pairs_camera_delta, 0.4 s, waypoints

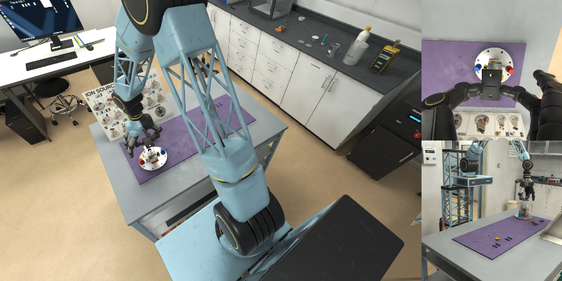R -309 5 931, 0 60 80, -84 44 -33, 31, tips 0 -30 159, 30 94 176, 0 25 160, -30 96 176. Base. Camera 914, 0 -61 -80

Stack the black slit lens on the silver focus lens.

position x=-7 y=+18 z=+17 rotation rx=-0.1 ry=+0.4 rz=+0.3 grip=-15 thumb thumb_x=+0 thumb_y=+10 thumb_z=-4 index index_x=+0 index_y=+0 index_z=+0 middle middle_x=+0 middle_y=-15 middle_z=-7 ring ring_x=+0 ring_y=+0 ring_z=+0
